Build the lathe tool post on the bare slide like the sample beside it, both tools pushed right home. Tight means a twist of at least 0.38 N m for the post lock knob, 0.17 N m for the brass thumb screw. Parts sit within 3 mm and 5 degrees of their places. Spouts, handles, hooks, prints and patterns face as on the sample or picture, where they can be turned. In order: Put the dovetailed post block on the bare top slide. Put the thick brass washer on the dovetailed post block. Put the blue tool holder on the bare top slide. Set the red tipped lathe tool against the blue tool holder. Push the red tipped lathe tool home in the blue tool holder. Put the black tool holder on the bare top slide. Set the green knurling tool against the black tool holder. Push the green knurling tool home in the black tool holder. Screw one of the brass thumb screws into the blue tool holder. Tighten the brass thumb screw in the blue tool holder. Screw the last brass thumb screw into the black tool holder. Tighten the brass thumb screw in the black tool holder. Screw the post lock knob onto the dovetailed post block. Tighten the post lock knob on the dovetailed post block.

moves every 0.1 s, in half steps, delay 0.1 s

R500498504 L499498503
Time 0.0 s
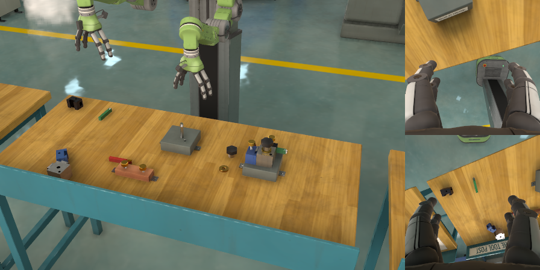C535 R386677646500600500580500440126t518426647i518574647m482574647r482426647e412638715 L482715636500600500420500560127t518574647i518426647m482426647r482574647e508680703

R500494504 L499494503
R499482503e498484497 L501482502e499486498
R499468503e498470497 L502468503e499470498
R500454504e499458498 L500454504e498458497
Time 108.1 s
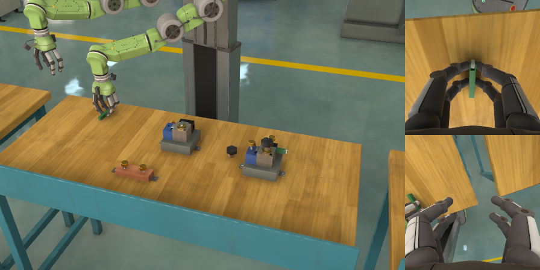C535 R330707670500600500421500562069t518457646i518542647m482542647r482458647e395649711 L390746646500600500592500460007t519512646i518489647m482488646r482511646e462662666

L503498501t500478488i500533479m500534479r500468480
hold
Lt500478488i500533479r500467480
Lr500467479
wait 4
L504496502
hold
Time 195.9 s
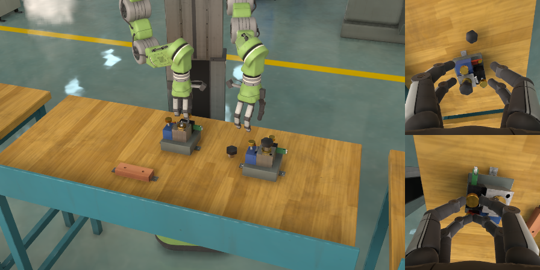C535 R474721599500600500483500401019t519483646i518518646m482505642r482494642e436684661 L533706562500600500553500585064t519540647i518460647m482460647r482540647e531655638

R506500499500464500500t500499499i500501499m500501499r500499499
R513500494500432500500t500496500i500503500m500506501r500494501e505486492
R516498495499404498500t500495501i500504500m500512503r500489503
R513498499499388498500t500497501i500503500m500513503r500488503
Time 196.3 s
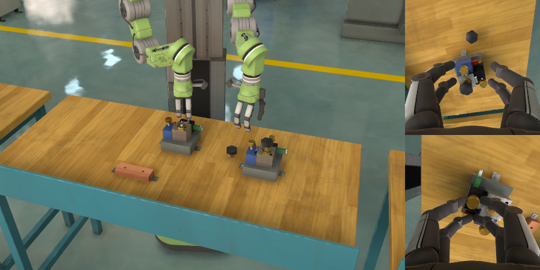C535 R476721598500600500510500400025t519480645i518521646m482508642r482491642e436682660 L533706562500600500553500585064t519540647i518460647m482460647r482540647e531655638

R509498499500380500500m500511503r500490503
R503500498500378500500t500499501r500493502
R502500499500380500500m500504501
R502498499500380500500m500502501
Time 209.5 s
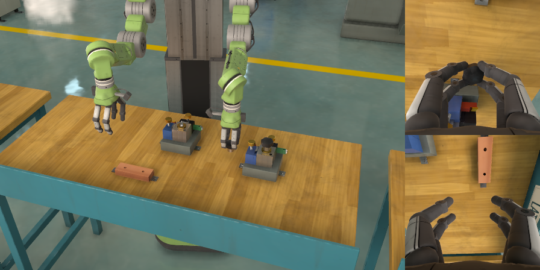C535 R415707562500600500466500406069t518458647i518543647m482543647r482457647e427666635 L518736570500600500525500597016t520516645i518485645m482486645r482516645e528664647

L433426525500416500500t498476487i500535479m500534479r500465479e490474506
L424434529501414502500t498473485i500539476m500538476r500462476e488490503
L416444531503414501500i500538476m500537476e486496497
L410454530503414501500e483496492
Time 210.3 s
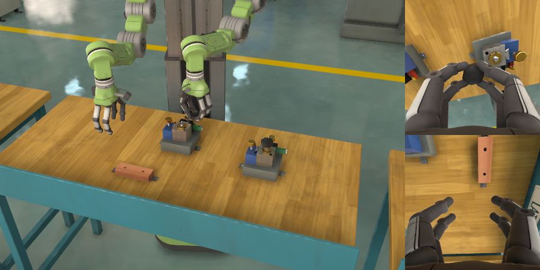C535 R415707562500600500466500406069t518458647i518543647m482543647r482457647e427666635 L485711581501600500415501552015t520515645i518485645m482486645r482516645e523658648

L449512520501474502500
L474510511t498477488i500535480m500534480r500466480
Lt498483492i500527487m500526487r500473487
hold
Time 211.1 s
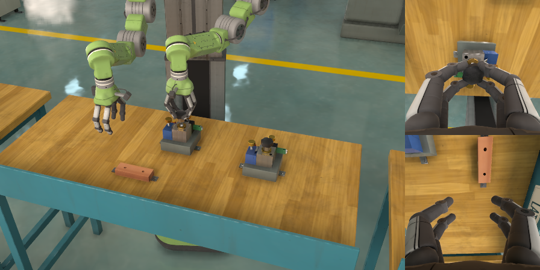C535 R415707562500600500466500406069t518458647i518543647m482543647r482457647e427665635 L473713586500600501404500529015t520516645i518485645m482486645r482516645e520657647

L502506503
L503512505
L502516503t498483492i500527487m500526487r500474487
L502514503
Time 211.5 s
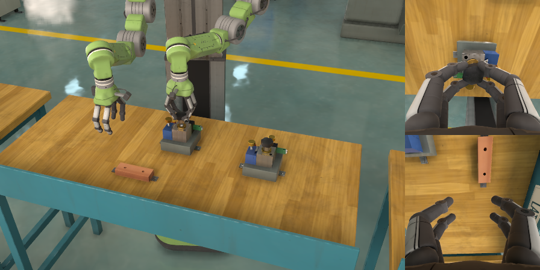C535 R415707562500600500466500406069t518458647i518543647m482543647r482457647e427665635 L474715586500600501404500529016t520516645i518485645m482486645r482516645e520658647

hold
hold
L501498502
hold
L501498502500516500500t498480490i500530484m500529484r500470484
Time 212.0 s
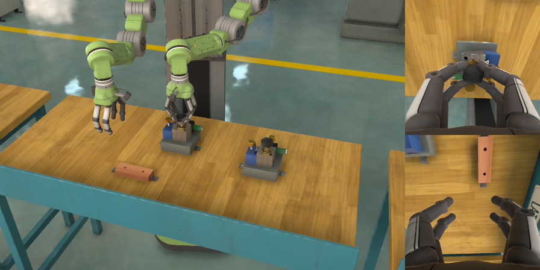C535 R415707562500600500466500406069t518458647i518543647m482543647r482457647e427665635 L474716586500600500404500529016t520516645i518485645m482486645r482516645e520658647

L501498502500546500500t498479490i500531483m500530483r500469484
L500498500500576500500
L498498501500598500500
Re499498498 L498498501500610500500e495522496
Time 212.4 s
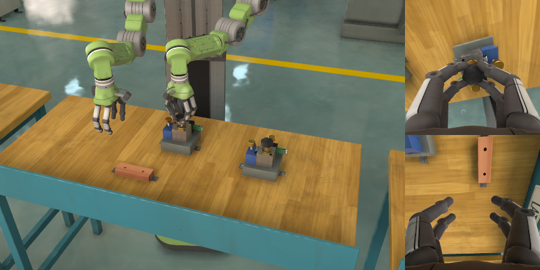C535 R415707562500600500466500406069t518458647i518543647m482543647r482457647e427665635 L474716586500600501423500564015t520515645i518485645m482486645r482516645e520659647

L498498501500612500500t498476487i500535479m500534479r500465480
L497498502500612500500t498473485i500539475m500538475r500461476
L497498502498612501500t498471482i500542471m500541471r500458472
L497498502498612501500
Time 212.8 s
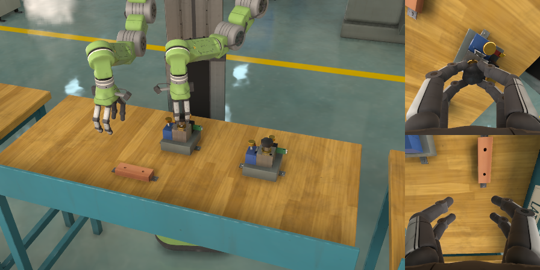C535 R415707562500600500466500406069t518458647i518543647m482543647r482457647e427665635 L473716586501600500493500600014t520515645i518485645m482486645r482516645e519663646

L498498504500612500500
L498498504500612500500t498472483
L496498505500612500500
L496498505500612500500
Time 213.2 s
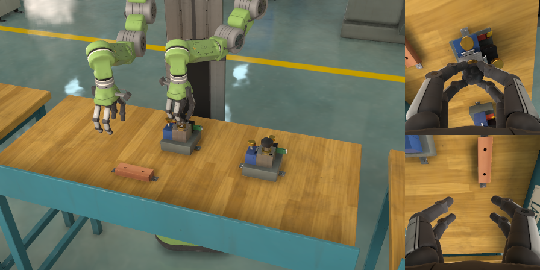C535 R415707561500600500466500406069t518458647i518543647m482543647r482457647e427665635 L473716586501600500568500573014t521514644i518485645m482486645r482515645e519666646

L497498507501612502500
L497498507501612502500
L498498508500612500500
L500498507498612501500
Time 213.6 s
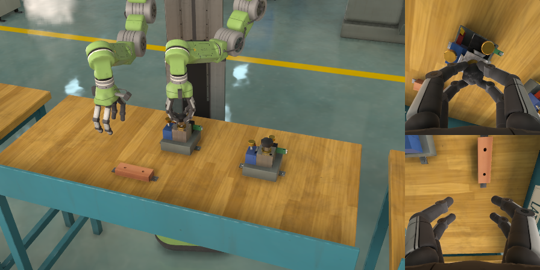C535 R415707561500600500466500406069t518458647i518543647m482543647r482457647e427665635 L473716586500600500600500500014t521514644i518485645m482486645r482515645e519669646

L500498507501612502500
L500498507500612500500
L501498506500612500500
L501498506500612500500
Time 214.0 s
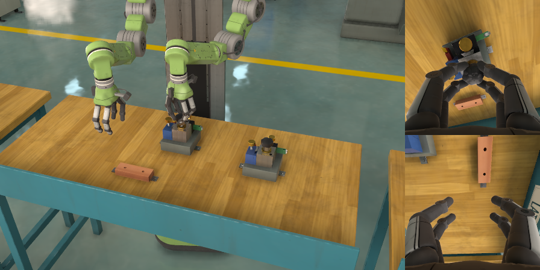C535 R415707561500600500466500406069t518458647i518543647m482543647r482457647e427665635 L473716586500600500576500434014t521514644i518485645m482487645r482515645e519672646

L503498505501612502500
L503498505501612502500
L503498505500612500500
L503498505500612500500
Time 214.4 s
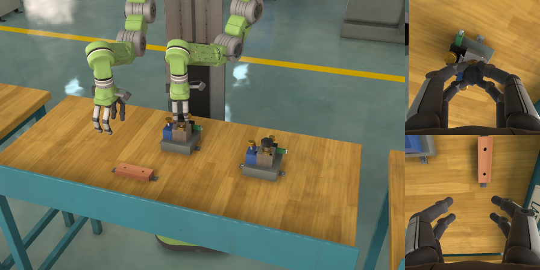C535 R415707562500600500466500406069t518458647i518543647m482543647r482457647e427665635 L473716586500600500494500400014t521514644i518485645m482487645r482515645e518675645

L505498504500612500500
L504498502500612500500e499500498
L504498502500612500500
L504498502500604500500
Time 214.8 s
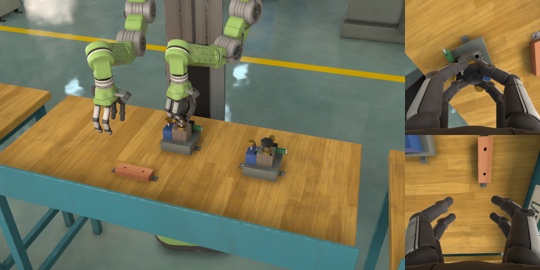C535 R415707562500600500466500406069t518458647i518543647m482543647r482457647e427665635 L473716586500600500430500429014t521514644i518485645m482487645r482515645e518677645

L503498501500592500500
L501498502500566500500
L501498502500532500500t497474485i500539475m500538475r500461475
Lt497479490i500533482m500531482r500468482
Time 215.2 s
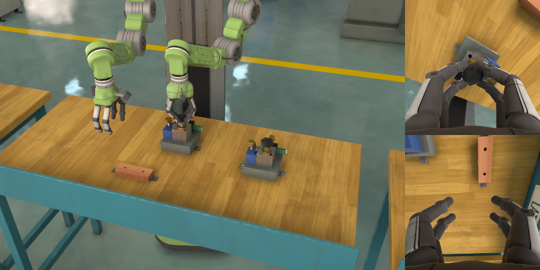C535 R415707562500600500466500406069t518458647i518543647m482543647r482457647e427665635 L473717586500600500401500485014t521514644i518485645m482487645r482515645e518678644

Lt497476487i500537478m500535478r500464478
Lt498473485i500540474m500539474r500460474
L502498503500498500500t498476487i500537478m500536478r500464478
L502496503t499490495i500520491m500518491r500481491
L501496502500496500500t498506501i500497500m500496500r500503500
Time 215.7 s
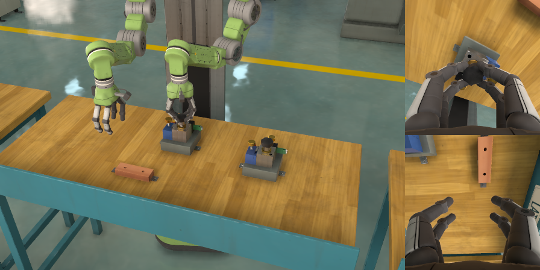C535 R415707562500600500466500406069t518458647i518543647m482543647r482457647e427665635 L473716586500600500401500489014t521514644i518485645m482486645r482515645e518678644

Lt498512502i500488502m500487502r500511502
L499496503500480500500t498513502i500487502m500486502r500512502
L500498504500454500500t498510501i500488501m500488501r500511501
L502500503500426500500t499503500i500496500m500496500r500504500
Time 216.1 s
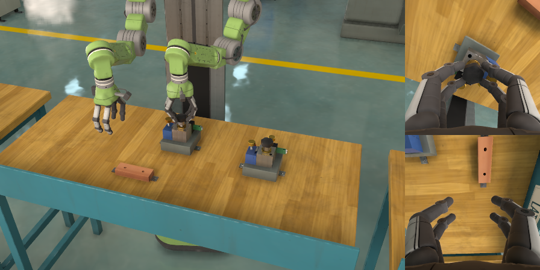C535 R415707562500600500466500406069t518458647i518543647m482543647r482457647e427664635 L473716586500600500402500483034t519525646i518476647m482476647r482524647e517678644

L501500502500406500500t500499500
L501500502500398500500i500502500r500498500
L500498504500394500500m500501500
L500498504500394500500t500499500m500501500
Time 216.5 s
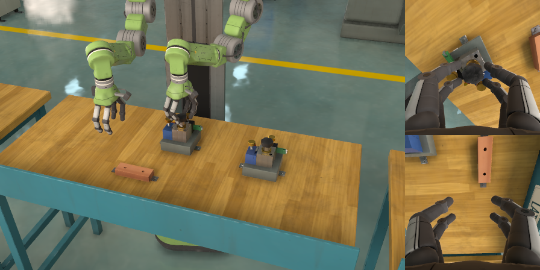C535 R415707562500600500466500406069t518458647i518543647m482543647r482457647e427664635 L473716586500600500431500428041t518528647i518472647m482472647r482528647e518675645

L499498503500394500500
L499500503500394500500
L500498500500394500500
L500498500500394500500
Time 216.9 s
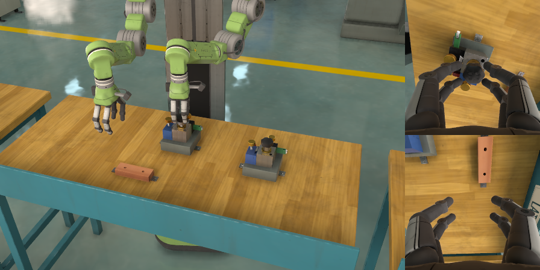C535 R415707562500600500466500406069t518458647i518543647m482543647r482457647e427664635 L473716587500600500502500400039t518527647i518473647m482473647r482527647e519672646

L501498502500394500500
L501500502500394500500e500492500
L501500502500394500500
L500498500500394500500
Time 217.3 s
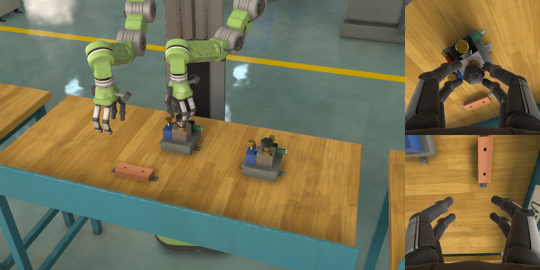C535 R415707562500600500466500406069t518458647i518543647m482543647r482457647e427665635 L473716586500600500571500430039t518527647i518473647m482473647r482527647e519669647

L500498500500394500500
L501500502500394500500
L501498502500394500500
L501498502500394500500
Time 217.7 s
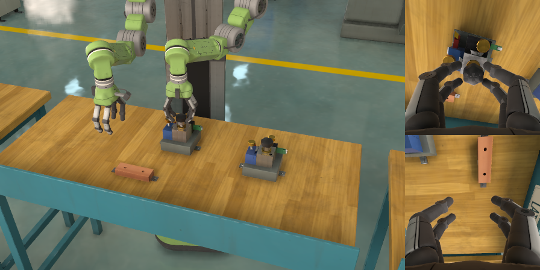C535 R415707562500600500466500406069t518458647i518543647m482543647r482457647e427665635 L473716586500600500600500500039t518527647i518473647m482473647r482527647e519665647

L500498500500394500500
L503500501500394500500e500490500
L503500501500394500500
L503500501500394500500
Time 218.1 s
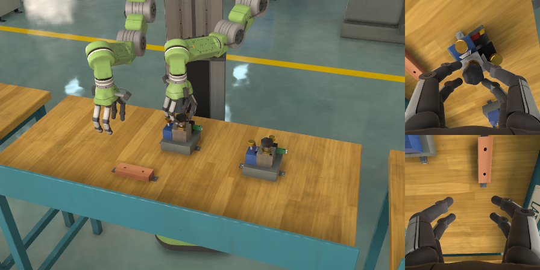C535 R415707562500600500466500406069t518458647i518543647m482543647r482457647e427665635 L473716586501600500571500570039t518527647i518473647m482473647r482527647e519662647

L503498501500394500500
L502498503500394500500
L502498503500394500500
Re499498498 L502498503500400500500e501498502
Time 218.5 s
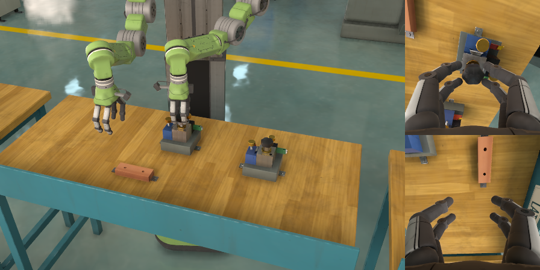C535 R415707562500600500466500406069t518458647i518543647m482543647r482457647e427665635 L473716586501600501502499600039t518527647i518473647m482473647r482527647e519658647

L504498502500414500500
Re499498498 L501500502500438500500e500504500
L501498502498470501500
hold
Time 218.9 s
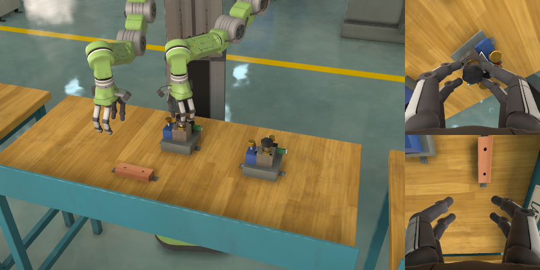C535 R415707562500600500466500406069t518458647i518543647m482543647r482457647e427664635 L473716586500600501443500582039t518527647i518473647m482473647r482527647e520657647

hold
hold
hold
L501500502500502500500t500497500i500503500m500503500r500497500
Lt500492500i500508500m500508500r500492500
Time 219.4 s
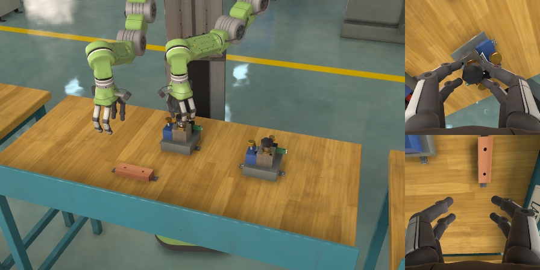C535 R415707562500600500466500406069t518458647i518543647m482543647r482457647e427664635 L473716586500600500440500580039t518527647i518473647m482473647r482527647e520658647

L501500502500504500500t500488500i500512500m500512500r500488500
L501498502t500488500i500512500m500512500r500488500
L501498502500504500500t500497499i500506498m500506498r500494498
L501498502499508498500t500485492i500523489m500522489r500477489
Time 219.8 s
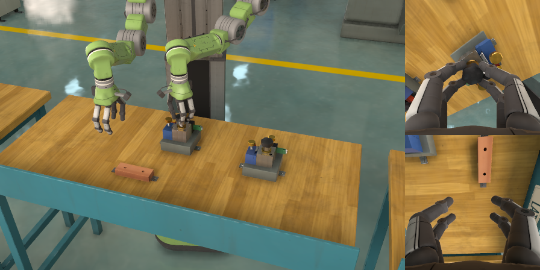C535 R415707562500600500466500406069t518458647i518543647m482543647r482457647e427664635 L473716586500600500442500582022t518518647i518481647m482481647r482519647e520658647

L501500502499532498500t500474485i500537477m500537477r500463477
L501498502500560500500t500478489i500531483m500531483r500469483
L500496500501584502500
L498496501498598501500
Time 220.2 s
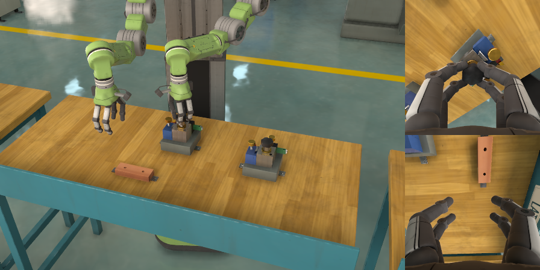C535 R415707562500600500466500406069t518458647i518543647m482543647r482457647e427664635 L473717586501600500463500593016t520515645i518484645m482484645r482515645e520659647

L498496501498606501500t499478489i500532482m500531483r500468482
L498496501500606500500t498475486i500537478m500535479r500464478
L497496502500606500500t498472484i500540474m500539475r500461475
L498496504498606501500t498471482i500542472m500540473r500459472
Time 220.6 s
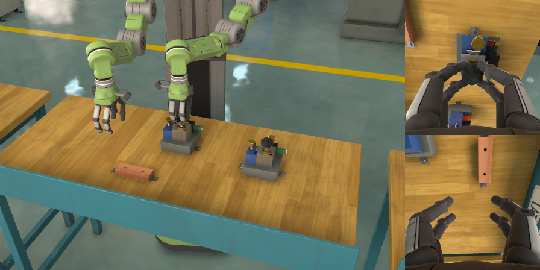C535 R415707562500600500466500406069t518458647i518543647m482543647r482457647e427664635 L473717586500600500526500597016t520515645i518484645m482485645r482515645e519662647

L498494504498608501500i500541472
L498494504500608500500
L498494504500606500500
L498494504500606500500
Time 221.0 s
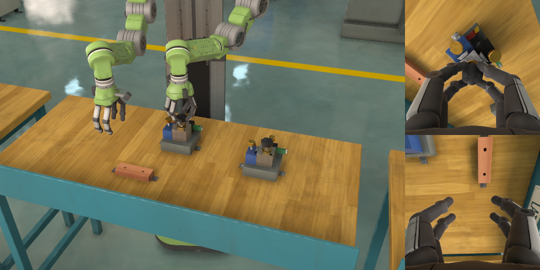C535 R415707561500600500466500406069t518458647i518543647m482543647r482457647e427664635 L473717586500600500586500551015t519515645i518484645m482485645r482515645e519665647

L497494507500606500500
L497494507500608500500
L499494506501606502500
L500494507501606502500
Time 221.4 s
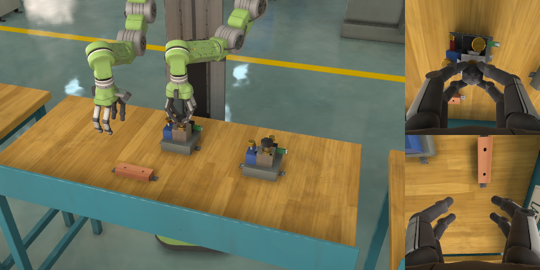C535 R415707561500600500466500406069t518458647i518543647m482543647r482457647e427664635 L473717586500600500594500467015t519515645i518485645m482485645r482515645e519667647

L500494507498606501500
L500494507498608501500
L500494507500608500500
L501494506500608500500
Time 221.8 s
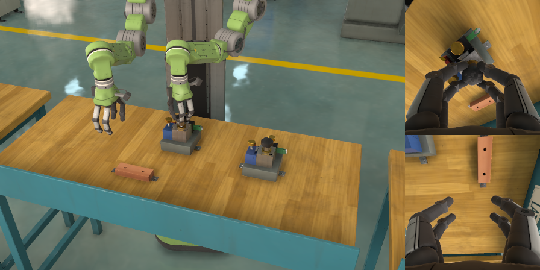C535 R415707561500600500466500406069t518458647i518543647m482543647r482457647e427664635 L473717586500600500553500415015t519515645i518485645m482485645r482515645e519670647

L501494506500606500500
L501494506500606500500
L503494505500608500500
L503494505501606502500
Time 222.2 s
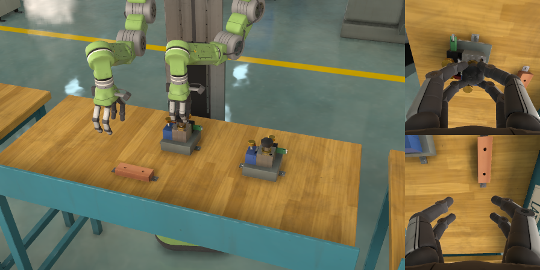C535 R415707561500600500466500406069t518458647i518543647m482543647r482457647e427664635 L473717586500600500468500405015t519515645i518485645m482485645r482515645e519673646

L503494505500606500500
L503494505498604501500
L502494503498594501500
L502494503500578500500t498471483i501541472m501540473r501460473
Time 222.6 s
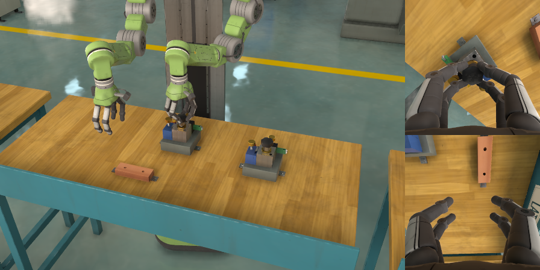C535 R415707561500600500466500406069t518458647i518543647m482543647r482457647e427664635 L473717586500600500411500454015t520515645i518485645m482485645r482515645e518676645

L502494503500546500500
Li501541472m501540473r501460473
Li501541472m501540473r501460473
L502494503500500500500i501541472m501540473r501460473
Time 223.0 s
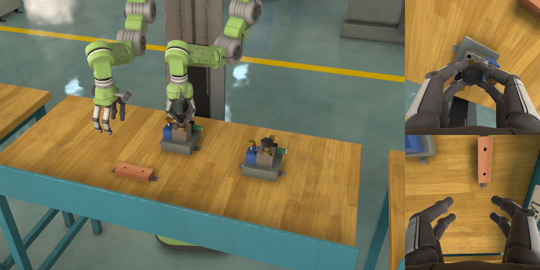C535 R415707561500600500466500406069t518458647i518543647m482543647r482457647e427664635 L473717586500600500401500489015t519515645i518485645m482485645r482515645e518677645

Lt499478489i501533481m501532482r501468482
L502494503500498500500t499492497i500512496m500512496r500488496
Lt500501500i500500501m500500501r500500501
L502496503500496500500t500501500i500499500m500499500r500501500
L502498503500490500500t500501499i500499499m500499499r500501499
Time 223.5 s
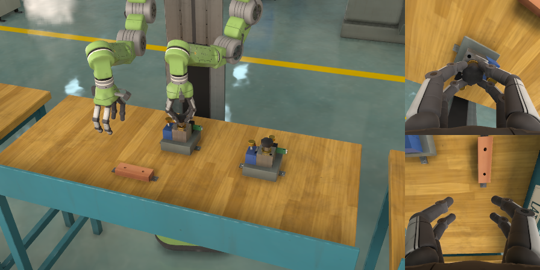C535 R415707562500600500466500406069t518458647i518543647m482543647r482457647e427664635 L473717586500600500401500489018t520517645i518483646m482484646r482517646e518677645

L502498503500466500500t500501499i500499499m500499499r500501499
L502498503500440500500t499505500i500494500m500494500r500506500
L500498504500416500500t499508501i500491500m500491500r500509500
L500498504500400500500t498509501i500491501m500492501r500510501
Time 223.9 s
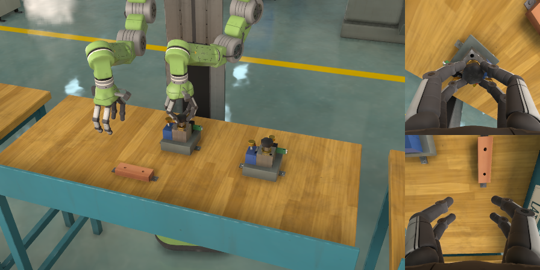C535 R415707562500600500466500406069t518458647i518543647m482543647r482457647e427664635 L473716586500600500409500458028t519522645i518479646m482480646r482521646e518676645

L500500504500394500500t499504501i500495501r500505501
L501500502500394500500i500499501
L501498502500394500500r500499500
L499498503500392500500i500501500
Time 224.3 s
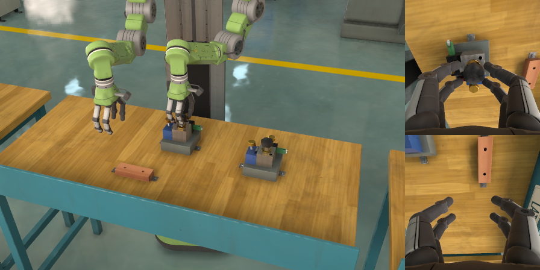C535 R415707562500600500466500406069t518458647i518543647m482543647r482457647e427664635 L473717586500600500463500407040t518528646i518472647m482473647r482528647e519673646

L499498503500394500500
L501498502500394500500
L501500502500394500500
L500498500500394500500
